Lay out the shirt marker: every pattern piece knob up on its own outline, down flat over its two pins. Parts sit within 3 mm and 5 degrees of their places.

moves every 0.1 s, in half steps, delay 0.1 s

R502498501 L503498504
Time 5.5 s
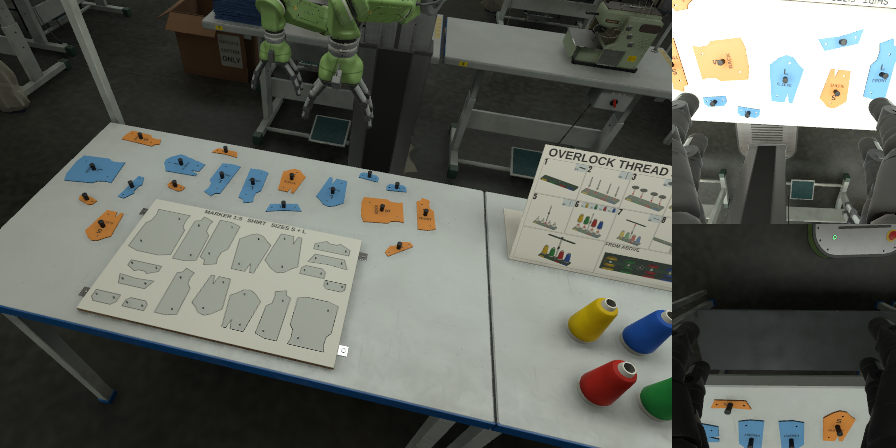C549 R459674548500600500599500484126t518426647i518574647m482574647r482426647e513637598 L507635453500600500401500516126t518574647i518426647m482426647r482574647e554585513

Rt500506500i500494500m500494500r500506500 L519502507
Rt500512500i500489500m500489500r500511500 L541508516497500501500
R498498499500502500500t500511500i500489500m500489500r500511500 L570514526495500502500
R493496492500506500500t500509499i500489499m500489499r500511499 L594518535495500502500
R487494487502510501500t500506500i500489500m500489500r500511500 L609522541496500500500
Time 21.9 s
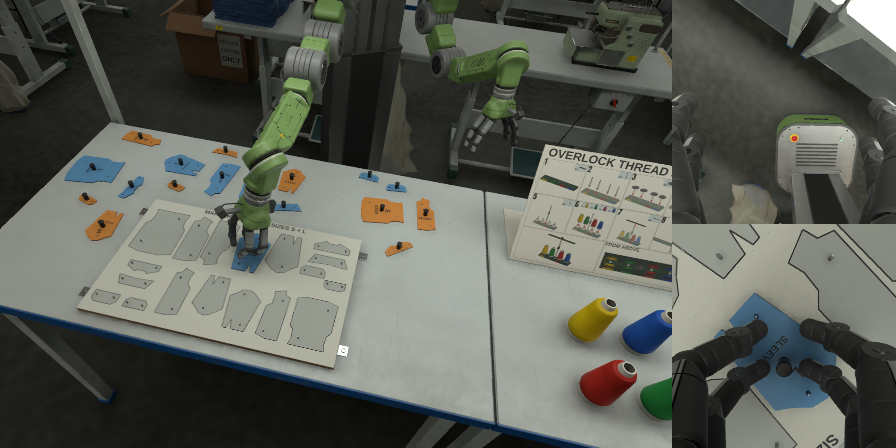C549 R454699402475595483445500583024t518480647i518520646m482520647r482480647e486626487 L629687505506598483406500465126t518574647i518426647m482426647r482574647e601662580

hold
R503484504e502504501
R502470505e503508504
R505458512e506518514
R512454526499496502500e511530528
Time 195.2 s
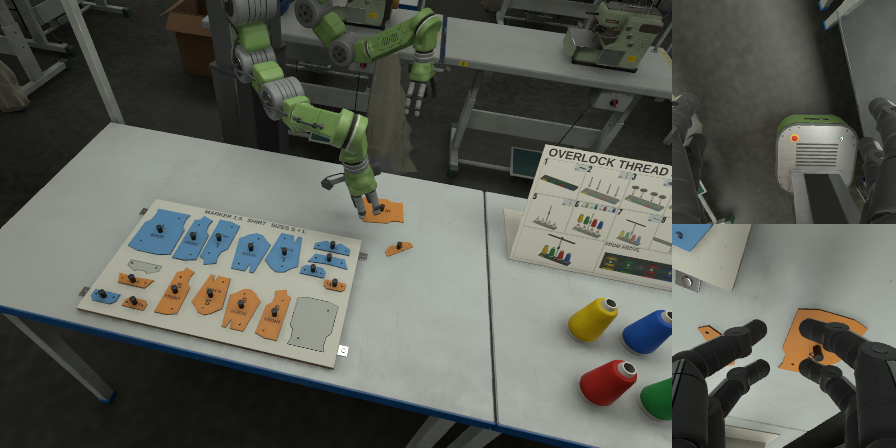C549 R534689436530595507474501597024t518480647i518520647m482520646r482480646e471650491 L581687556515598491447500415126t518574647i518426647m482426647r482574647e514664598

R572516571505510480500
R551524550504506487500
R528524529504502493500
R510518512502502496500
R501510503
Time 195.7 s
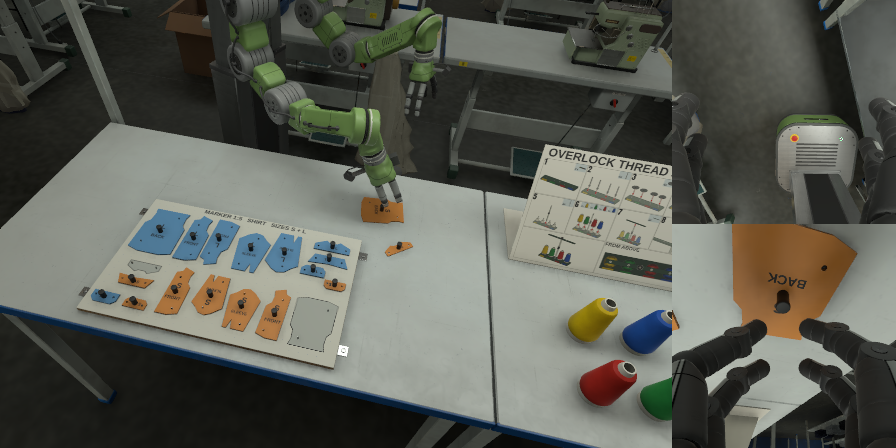C549 R546694447539592508480500598024t518480647i518520647m482520646r482480646e471657497 L581687556515598490447500415126t518574647i518426647m482426647r482574647e515664598

hold
hold
R499498502
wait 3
R498500499
hold
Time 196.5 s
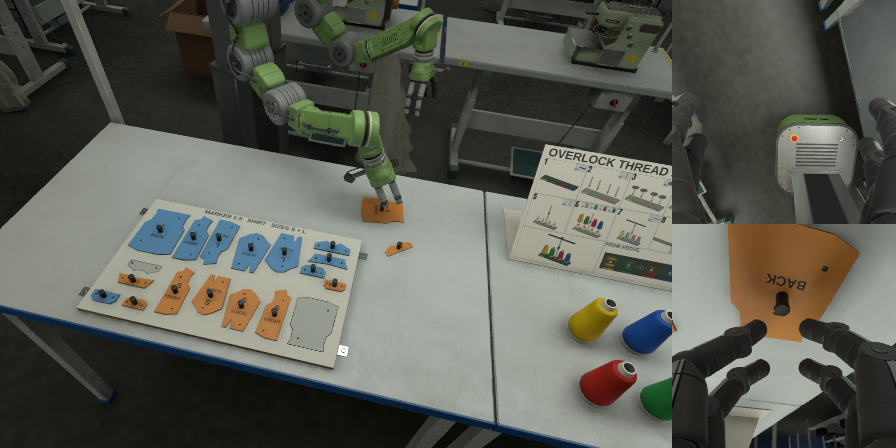C549 R546694447540591508480500598024t518480647i518520647m482520646r482480646e471657497 L581687556515598490447500415126t518574647i518426647m482426647r482574647e514664598

hold
R499498502
hold
R499506502
R499518502
R499526502
R499526502
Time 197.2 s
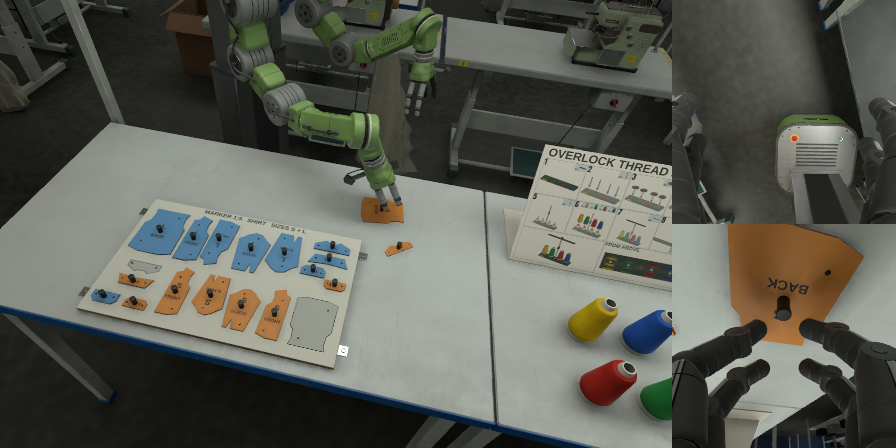C549 R546697447540591508480500598024t518480647i518520647m482520646r482480646e471659497 L581687556515598490447500415126t518574647i518426647m482426647r482574647e515664598

R496520503t500506500i500495500m500496500r500505500
R497512501
R499506502t500506500i500495500
Rt500506500i500495500m500496501r500505500
Rt500506500i500495500m500496500r500505500
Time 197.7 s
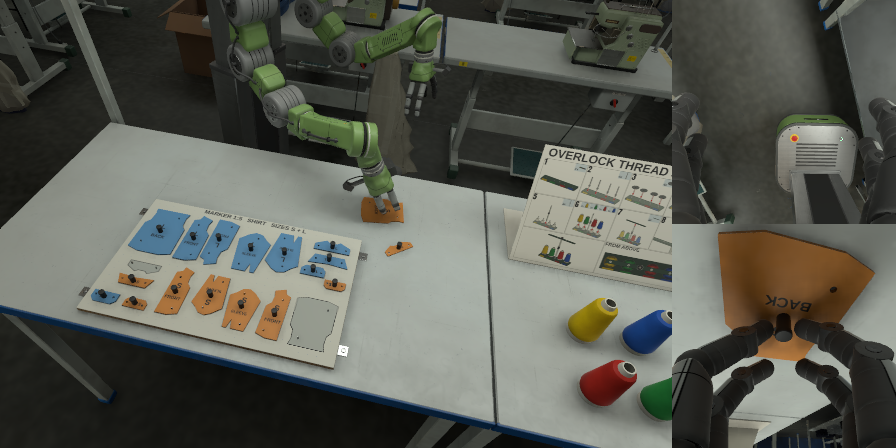C549 R546701447540591508480500598014t518485647i518516647m482517646r482484646e470660498 L581687556515598490447500415126t518574647i518426647m482426647r482574647e514664598

Rt500506500i500495500m500495500r500505500
Rt500501499i500499499m500494500r500505500
Rt500500499r500505500
Ri500499499m500495500r500505500
Rm500494500r500505500
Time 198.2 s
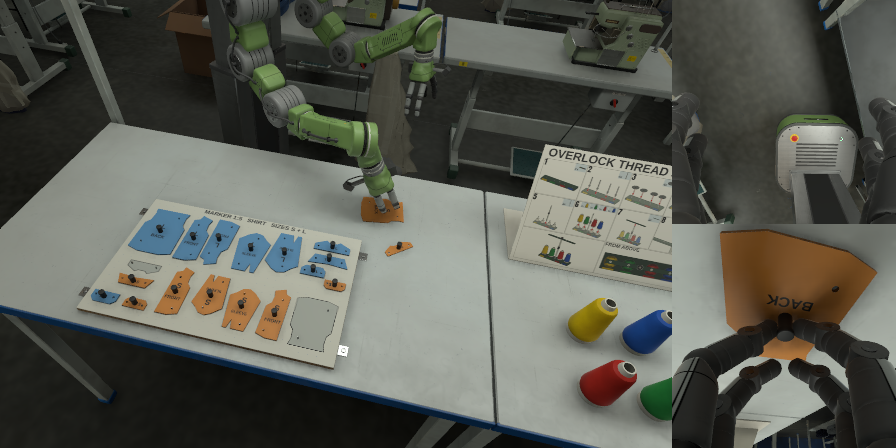C549 R546701447540591508480500598010t518488647i518514647m482510647r482491647e470660498 L581687556515598490447500415126t518574647i518426647m482426647r482574647e515664598

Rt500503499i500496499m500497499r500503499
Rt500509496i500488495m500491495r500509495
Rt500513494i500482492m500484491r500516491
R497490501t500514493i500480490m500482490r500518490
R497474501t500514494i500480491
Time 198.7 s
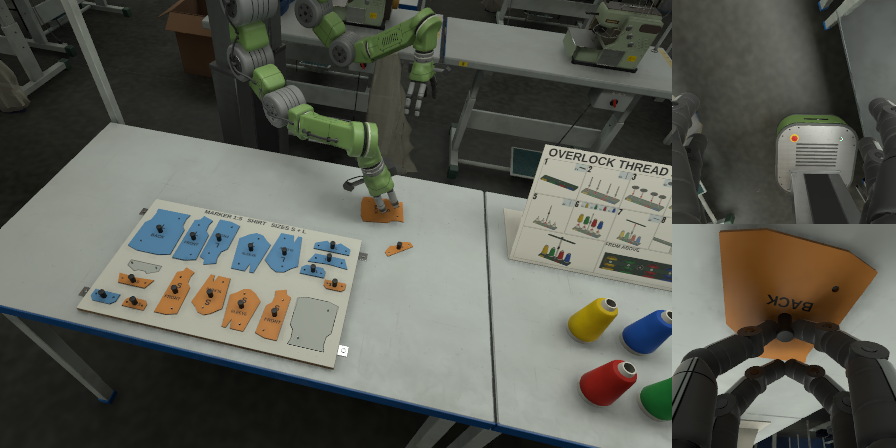C549 R546701447540591508480500598007t518490646i518513646m482506646r482495645e470660498 L581687556515598490447500415126t518574647i518426647m482426647r482574647e514664598

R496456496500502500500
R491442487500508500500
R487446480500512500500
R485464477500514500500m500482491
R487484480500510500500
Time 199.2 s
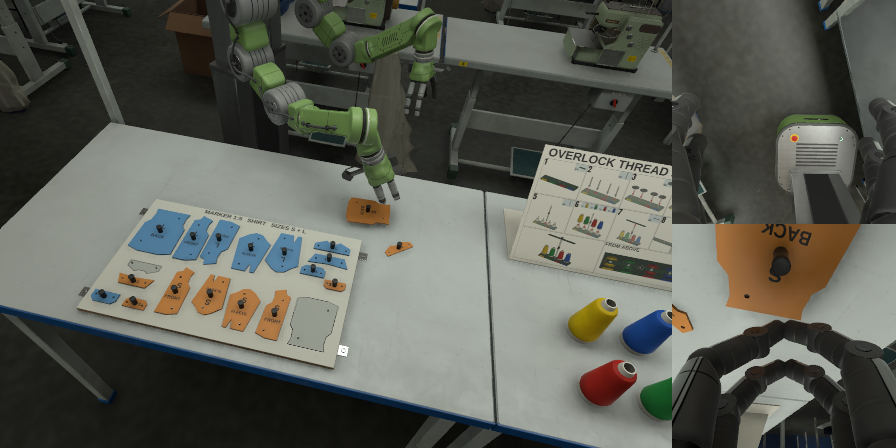C549 R544689444540591506486500599000t518495645i518506644m482506645r482495645e471656495 L581687556515598490447500415126t518574647i518426647m482426647r482574647e514664598

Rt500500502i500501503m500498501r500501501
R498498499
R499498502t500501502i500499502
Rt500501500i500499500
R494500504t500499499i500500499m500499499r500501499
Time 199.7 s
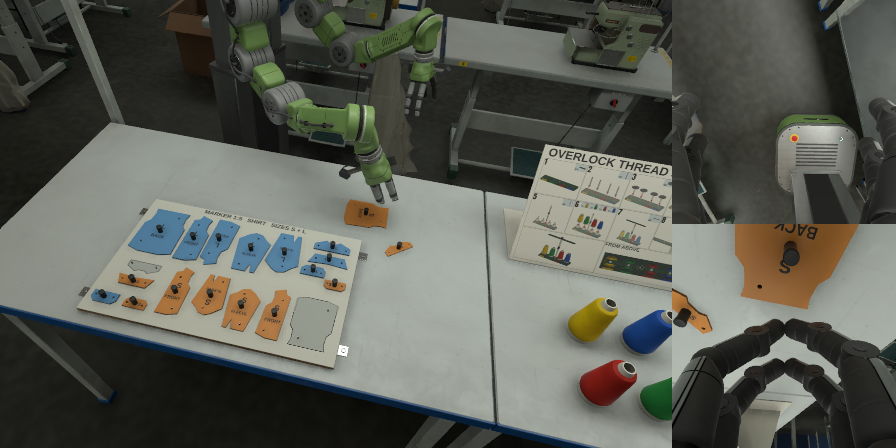C549 R543688441540591504489500599000t518494647i518508647m482507647r482493647e471656495 L581687556515598490447500415126t518574647i518426647m482426647r482574647e515664598

R485504504t500494499i500505499m500505499r500495499
R473512505500502500500t500488500i500510500m500511500r500489500
R460520505t500488500i500511500m500513500r500488500
R460524505500502500500
R476522504r500495500
